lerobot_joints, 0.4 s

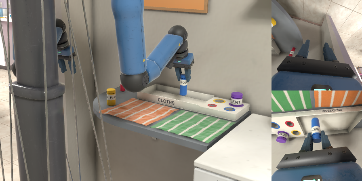R joints 5 1 117 3 -92 -5, 518 -240 144, 44 2 -90, -3 100 1, 30. L joints 18 -15 133 5 -101 -16, 376 289 135, 31 0 -95, 0 100 0, 48. Torso joints 775. Base. Camera -963 -854 569, 83 48 -29, 50 -86 1
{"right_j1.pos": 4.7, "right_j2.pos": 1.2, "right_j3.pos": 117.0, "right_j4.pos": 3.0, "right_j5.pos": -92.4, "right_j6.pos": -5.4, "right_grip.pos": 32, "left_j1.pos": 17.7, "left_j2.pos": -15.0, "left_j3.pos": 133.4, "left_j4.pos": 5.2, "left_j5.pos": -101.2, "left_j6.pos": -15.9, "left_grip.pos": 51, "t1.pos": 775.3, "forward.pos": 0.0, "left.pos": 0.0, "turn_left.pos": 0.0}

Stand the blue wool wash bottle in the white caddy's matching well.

{"right_j1.pos": 19.2, "right_j2.pos": 5.9, "right_j3.pos": 111.5, "right_j4.pos": 7.1, "right_j5.pos": -92.4, "right_j6.pos": -14.3, "right_grip.pos": 21, "left_j1.pos": 17.7, "left_j2.pos": -15.0, "left_j3.pos": 133.5, "left_j4.pos": 5.2, "left_j5.pos": -101.2, "left_j6.pos": -15.8, "left_grip.pos": 51, "t1.pos": 775.4, "forward.pos": -0.2, "left.pos": -0.1, "turn_left.pos": 0.0}
